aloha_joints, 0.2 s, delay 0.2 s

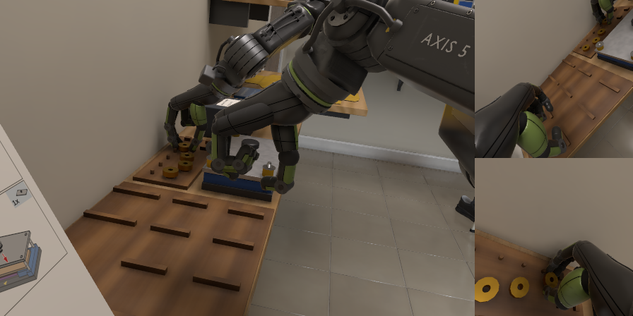R joints 99 24 -113 93 56 -70 96, 578 -101 25, 4 -1 -100, 96 -27 4, 21, tips 15 27 124, 24 63 126, 6 64 125, -10 40 61, -21 39 55. L joints 91 80 -82 136 72 -69 45, 391 253 114, 0 0 -100, -96 27 0, 16, tips 17 -25 107, 17 -68 108, 6 -44 74, -10 -40 66, -22 -39 60. Torso joints 333. Base. Camera 330 717 327, 15 -92 -35, -98 -20 10
[1.589, 1.388, -1.424, 2.374, 1.249, -1.199, 0.779, 0.16, 0.017, -0.025, 0.107, 0.017, -0.068, 0.108, 0.006, -0.044, 0.074, -0.010, -0.040, 0.066, -0.022, -0.039, 0.060, 1.730, 0.421, -1.965, 1.627, 0.976, -1.224, 1.679, 0.22, 0.015, 0.027, 0.124, 0.024, 0.063, 0.126, 0.006, 0.064, 0.125, -0.010, 0.040, 0.061, -0.021, 0.039, 0.055, 0.333, 0.000, 0.000, 0.000]

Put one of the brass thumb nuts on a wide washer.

[1.592, 1.386, -1.422, 2.375, 1.251, -1.204, 0.781, 0.17, 0.017, -0.025, 0.107, 0.018, -0.068, 0.108, 0.006, -0.044, 0.074, -0.010, -0.040, 0.066, -0.021, -0.039, 0.059, 1.808, 0.541, -1.960, 1.744, 1.015, -1.103, 1.462, 0.06, 0.016, 0.036, 0.122, 0.023, 0.058, 0.124, 0.006, 0.061, 0.124, -0.010, 0.040, 0.058, -0.021, 0.040, 0.052, 0.332, 0.000, 0.000, 0.000]
